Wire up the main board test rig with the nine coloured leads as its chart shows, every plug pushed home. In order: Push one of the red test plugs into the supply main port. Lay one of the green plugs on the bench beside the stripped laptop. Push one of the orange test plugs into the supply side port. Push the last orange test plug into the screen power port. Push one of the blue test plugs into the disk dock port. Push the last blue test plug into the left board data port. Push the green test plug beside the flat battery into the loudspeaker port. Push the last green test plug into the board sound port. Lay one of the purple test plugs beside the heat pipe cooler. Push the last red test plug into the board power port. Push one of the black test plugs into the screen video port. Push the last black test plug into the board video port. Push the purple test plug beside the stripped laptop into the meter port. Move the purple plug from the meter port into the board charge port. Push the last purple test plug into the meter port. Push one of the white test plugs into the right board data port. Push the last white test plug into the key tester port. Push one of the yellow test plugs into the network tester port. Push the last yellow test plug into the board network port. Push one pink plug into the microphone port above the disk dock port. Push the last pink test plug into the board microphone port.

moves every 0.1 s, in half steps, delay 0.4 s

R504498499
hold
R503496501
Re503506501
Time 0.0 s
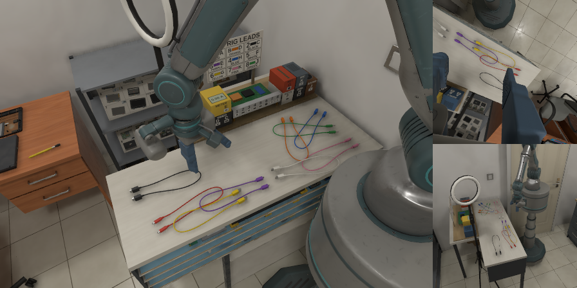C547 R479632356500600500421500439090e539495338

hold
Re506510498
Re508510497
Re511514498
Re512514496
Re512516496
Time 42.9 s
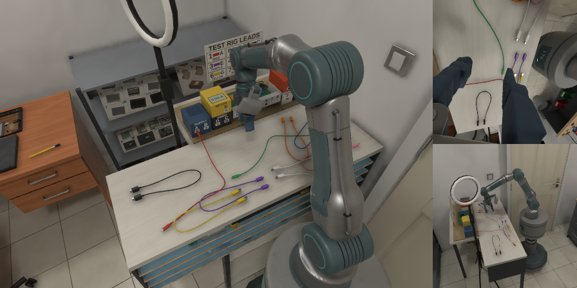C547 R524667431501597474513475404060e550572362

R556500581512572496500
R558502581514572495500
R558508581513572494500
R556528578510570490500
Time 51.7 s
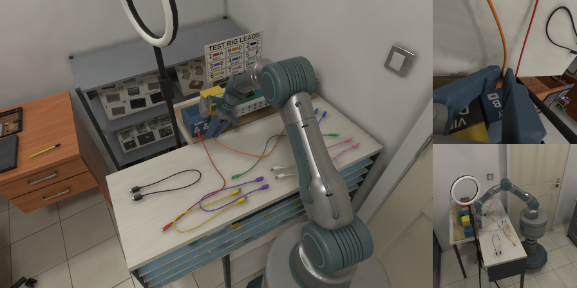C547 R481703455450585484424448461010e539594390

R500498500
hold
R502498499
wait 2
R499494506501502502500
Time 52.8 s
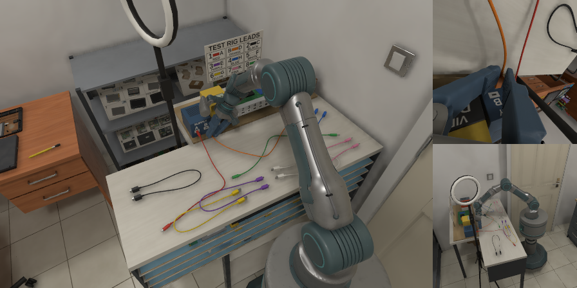C547 R481703457450585485423448462010e540595390

R496498505508506504500
R496498505508506504500
hold
hold
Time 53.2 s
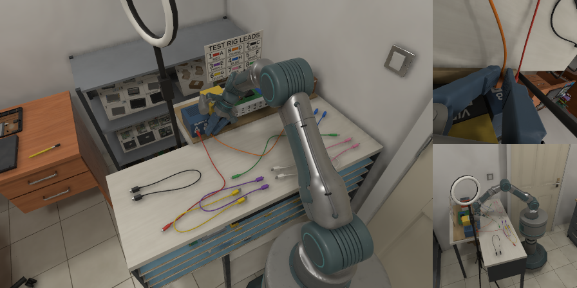C547 R480703459448585488423448463010e539596391

R498496504500500507500
R496494505500502510500
R497496507506502498500
R497496507511502485500
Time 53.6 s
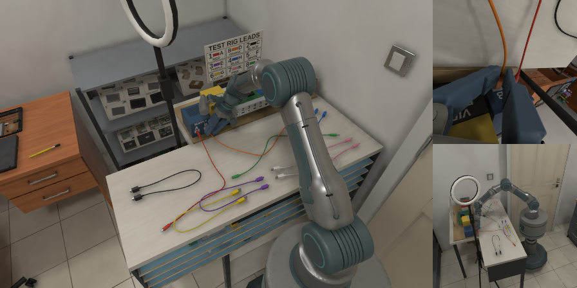C547 R480703460447584492423448463010e540595390

R497494507508500490500
R496492508501500504500
R498494508498500508500
hold
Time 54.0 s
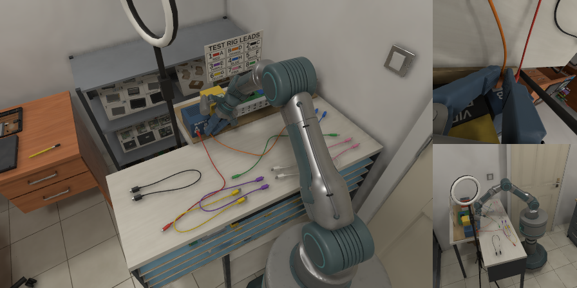C547 R480703460448585494422450463010e539594389

hold
R503496501495496496500
R505496494488490494500
R506496491
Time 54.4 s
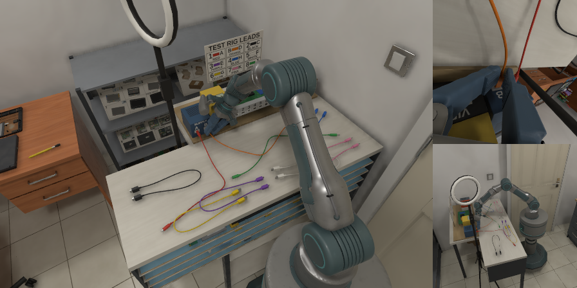C547 R479703460446584493423447463010e540595390

R504496492497498499500
R502498496
hold
hold
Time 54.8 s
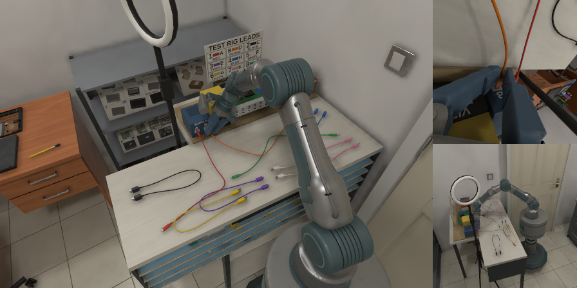C547 R480703459449585487423448462010e539596391

R501498497503498501500
R501500497506498501500
R497500499507500503500
R495498503508504504500
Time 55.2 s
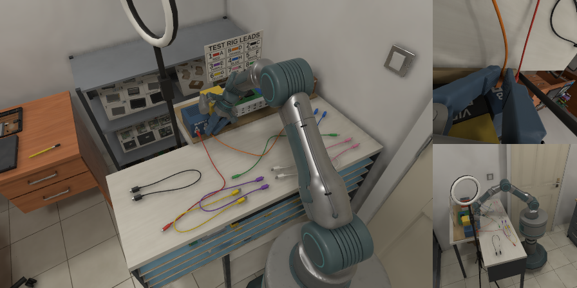C547 R480703459449585486423447463010e539596391

R495498506508506504500
R497498507508506504500
hold
R499496506
